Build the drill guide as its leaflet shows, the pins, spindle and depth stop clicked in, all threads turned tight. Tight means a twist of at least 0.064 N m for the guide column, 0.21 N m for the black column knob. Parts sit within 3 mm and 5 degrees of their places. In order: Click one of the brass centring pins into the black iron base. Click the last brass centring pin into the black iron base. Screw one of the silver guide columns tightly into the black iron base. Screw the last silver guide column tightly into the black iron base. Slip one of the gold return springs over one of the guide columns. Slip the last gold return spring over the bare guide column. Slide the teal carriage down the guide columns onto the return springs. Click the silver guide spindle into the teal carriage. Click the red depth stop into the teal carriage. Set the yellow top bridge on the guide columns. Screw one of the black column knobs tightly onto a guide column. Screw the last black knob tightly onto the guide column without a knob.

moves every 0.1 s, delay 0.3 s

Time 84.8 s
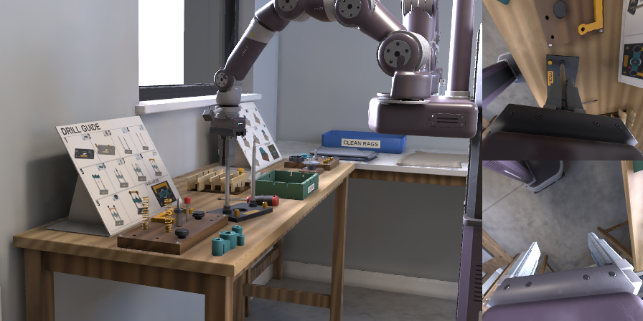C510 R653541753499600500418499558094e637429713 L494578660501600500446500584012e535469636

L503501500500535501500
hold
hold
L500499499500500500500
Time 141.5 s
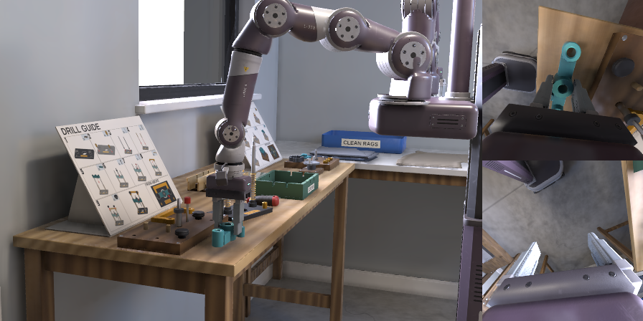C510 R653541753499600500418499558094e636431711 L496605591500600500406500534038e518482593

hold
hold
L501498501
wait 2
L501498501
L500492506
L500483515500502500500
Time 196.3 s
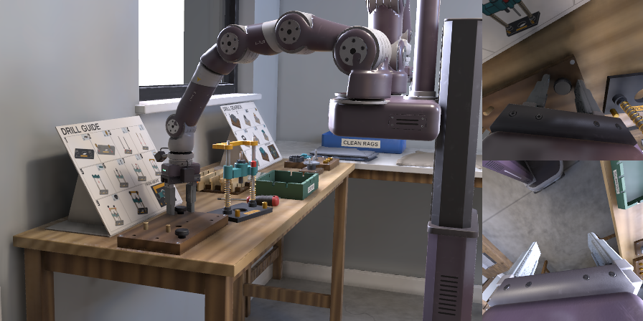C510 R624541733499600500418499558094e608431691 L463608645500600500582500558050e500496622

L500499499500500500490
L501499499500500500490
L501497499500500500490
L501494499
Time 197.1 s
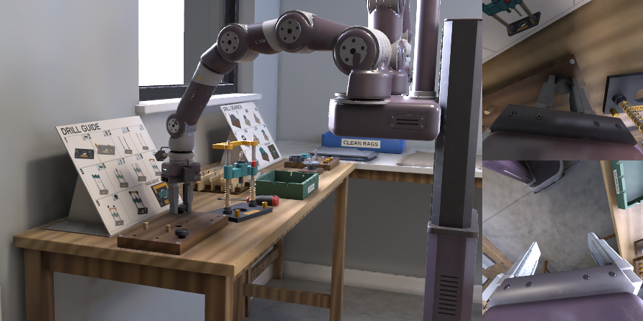C510 R624541733499600500418499558094e608431691 L463607645500600500582500558031e500494622

L501494498
hold
hold
hold
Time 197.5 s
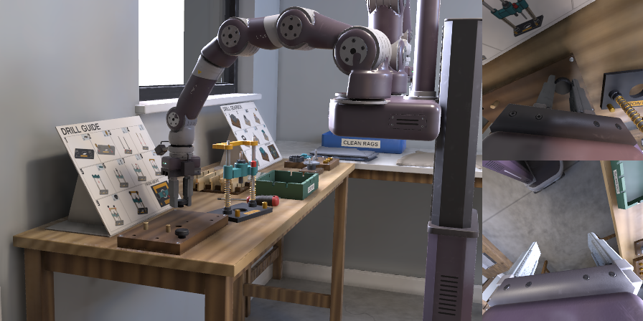C510 R624541733499600500418499558094e608431691 L463603645500600500582500558031e501491622

L502491501501501500500
L504480502
L507464503500502500500
L510452504
L511444506500503499500
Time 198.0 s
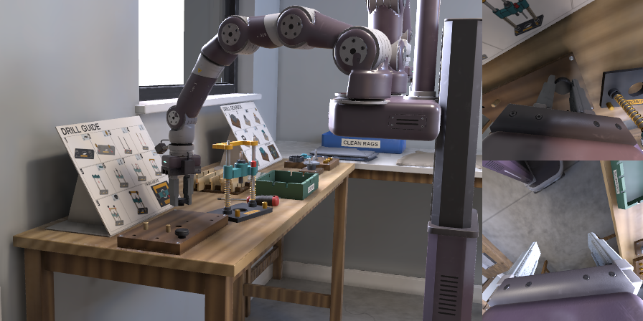C510 R624541733499600500418499558094e608431691 L464600646499600500582500557031e501487622

L512441507500504499500
L513440507499504499500
L515442509499504499500
L522452514499506499500
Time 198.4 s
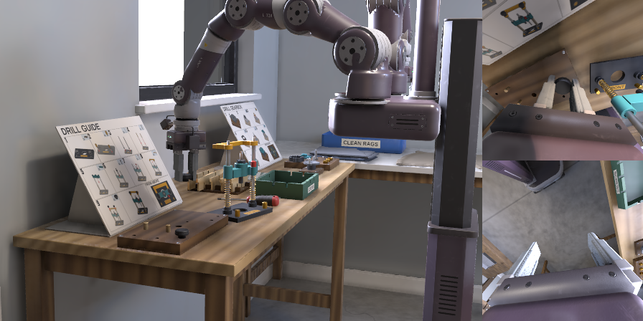C510 R624541733499600500418499558094e608431691 L467580648499600501584500554031e508469621

L530462520500509499500
L539475526500512499500
L545486531500514499500
L548494534500515499500
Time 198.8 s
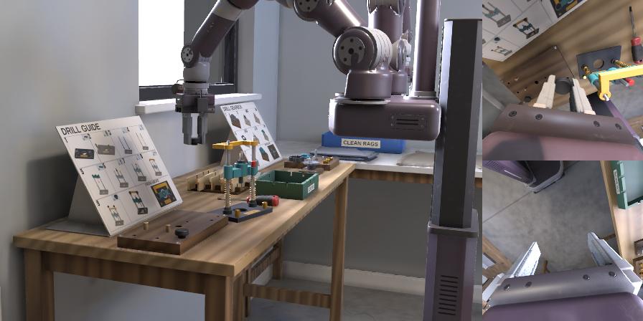C510 R624541733499600500418499558094e608431691 L475558654499600500588501547031e518454621

L550497535500516499500
L549498534500516500500
L545500530500514499500
L534504523501511499500
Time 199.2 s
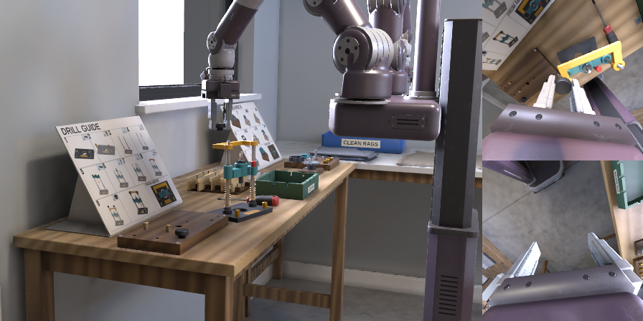C510 R625541733499600500418499558094e608431691 L493553667500600500596500528031e529450628

L522508515501507499500
L511508507501504499500
L504506502
L500504499500500500500
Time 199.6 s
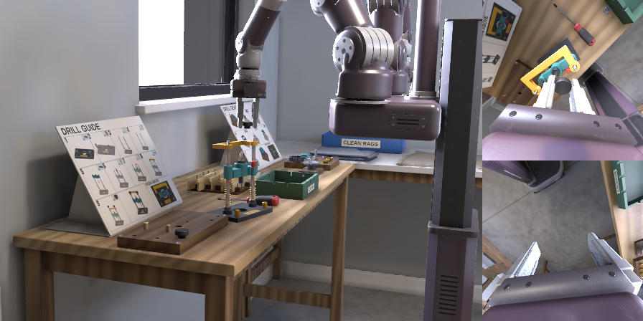C510 R625541733499600500418499558094e608431691 L510554679500600500599500510031e536452634

hold
hold
hold
L502500501
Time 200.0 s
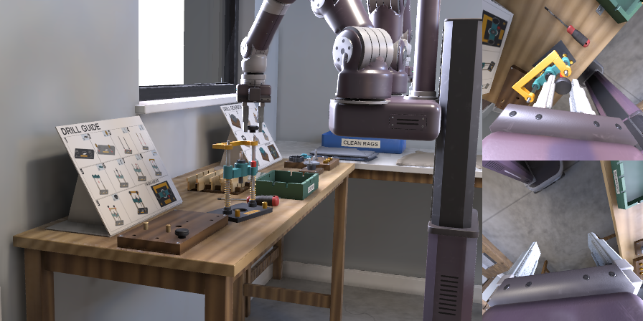C510 R624541733499600500418499558094e608431691 L511556681500600500600500508031e536453635

L503501504
L503503506
L503505507
L502504504
L501502501
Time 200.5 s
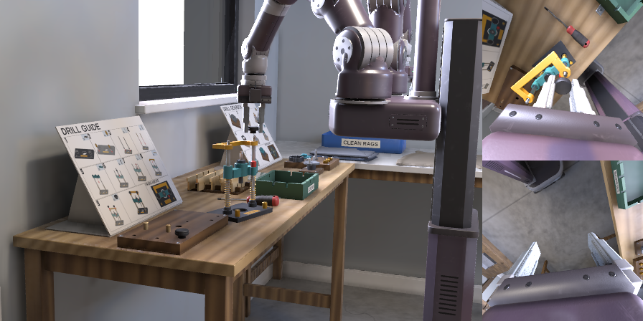C510 R625541733499600500418499558094e608431691 L512557682500600500600500508031e537454636

L500501500
L500500499
hold
hold
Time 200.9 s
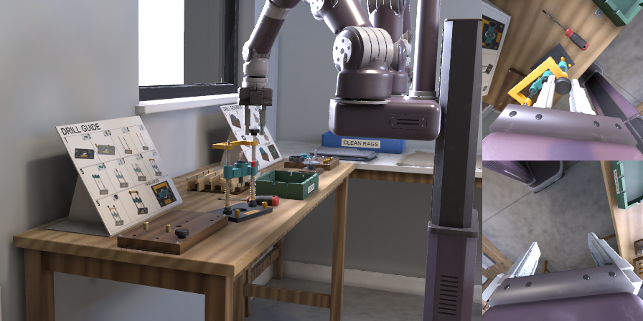C510 R625541733499600500418499558094e608431691 L512559684500600500600500508031e537455638

L501500498
L501501498
L501502498
L501503498
L501505498
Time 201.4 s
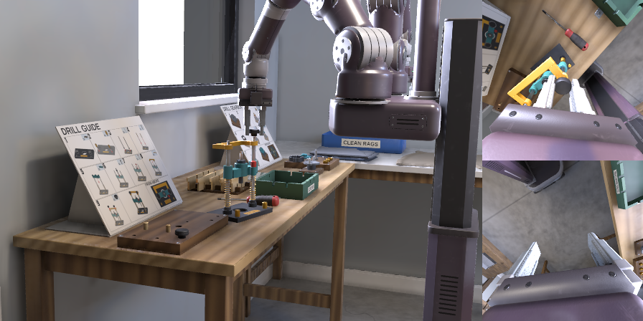C510 R625541733499600500418499558094e608431691 L513559684500600500600500508031e537455638

L500505499
L501505498
L501506498
hold
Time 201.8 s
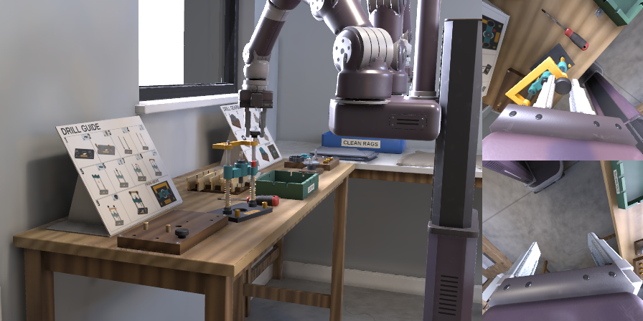C510 R625541733499600500418499558094e608431691 L513560684500600500600500508031e537456638

hold
L501503498
L501496499
L502490499
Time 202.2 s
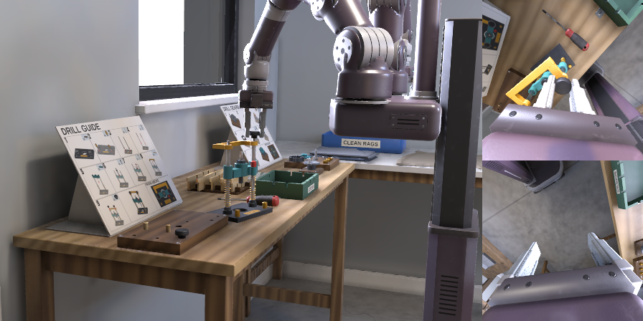C510 R625541733499600500418499558094e608431691 L513561684499600500600501508031e536457638

L502484499
L501482499
L500485498500500500500
hold
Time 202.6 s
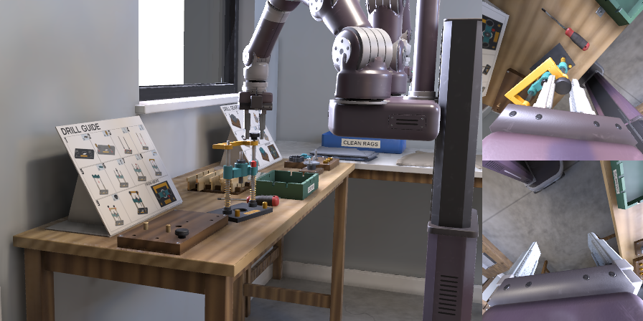C510 R624541733499600500418499558094e608431690 L513561683500600499600500508031e537456638

hold
L500500500
hold
hold
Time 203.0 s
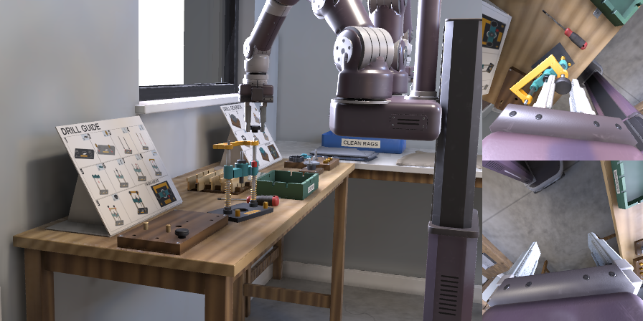C510 R625541733499600500418499558094e608431691 L513556683500600500600500508031e537454637

L501501498
L501503499
L501505499
L501507499
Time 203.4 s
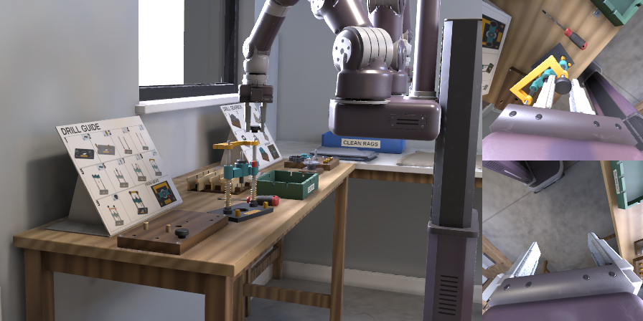C510 R625541733499600500418499558094e608431691 L513556684500600499600500508031e537454637

L501507499
L501506499
L500505499
L500505499
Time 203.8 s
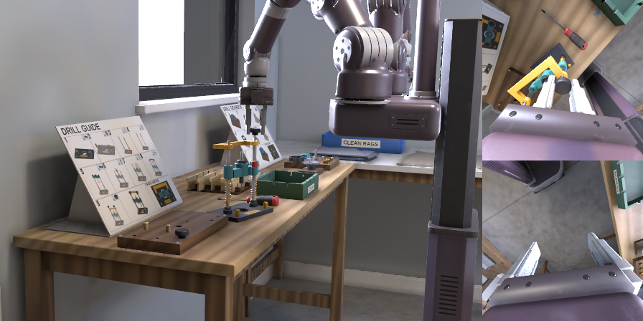C510 R625541733499600500418499558094e608431691 L513559684501600499600500508031e537456638

L501506499
hold
hold
hold
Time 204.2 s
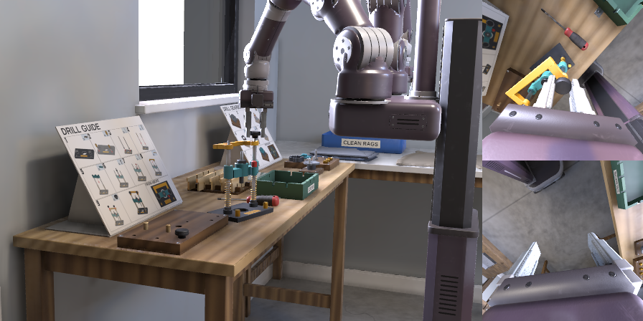C510 R625541733499600500418499558094e608431691 L513561684500600500600500508031e537457638

L501501499500524499500
L501501499500548499500
L501501499500559500500
L501501499499560500500
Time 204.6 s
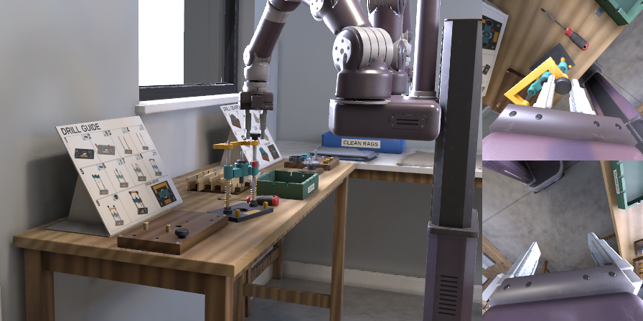C510 R624541733499600500418499558094e608431691 L513561684500600499600500505031e537457639

L500501499499560500500
L501501499499560500500
L501501498499559499500
L501501498499560499500
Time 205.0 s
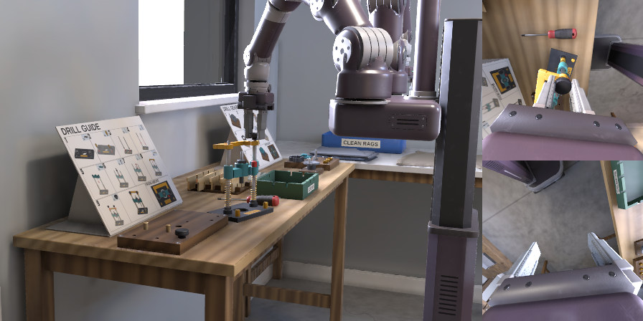C510 R624541733499600500418499558094e608431691 L513561684499600499570500429031e537457639

L501501498499560500500
L501501498499560500500
L501501498499559500500
L501501498499560501500
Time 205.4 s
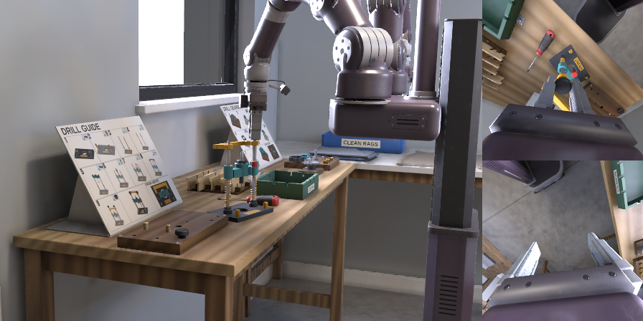C510 R625541733499600500418499558094e608431691 L513561684499600500491500400031e537457638

L501501498499560501500
L501501498498559501500
L500501498499559501500
L500501498499560501500
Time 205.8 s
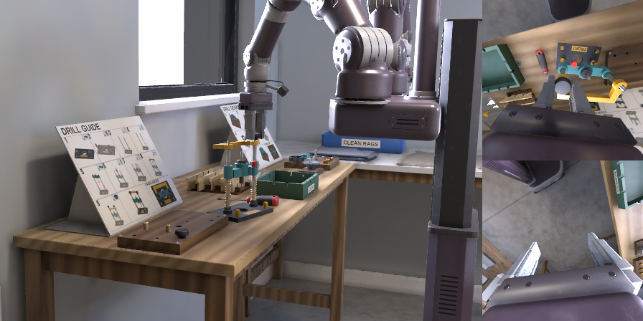C510 R625541733499600500418499558094e608431691 L513562684500600501418500443031e537457638

L500500498499560501500
L500500498500560501500
L500500498500560501500
L500500498500559501500
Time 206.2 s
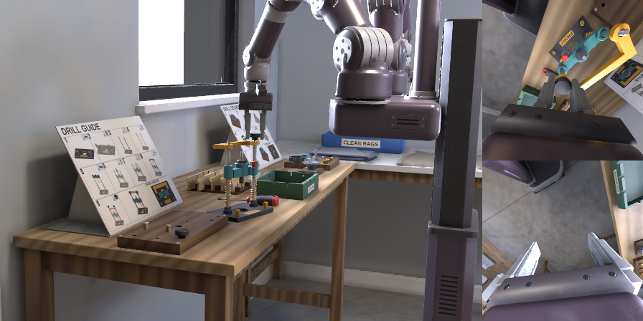C510 R625541733499600500418499558094e608431691 L513562684500600501403500525031e536457638

L500500498500559501500
L500500499500559500500
L500500499500560500500
L500500499500559500500
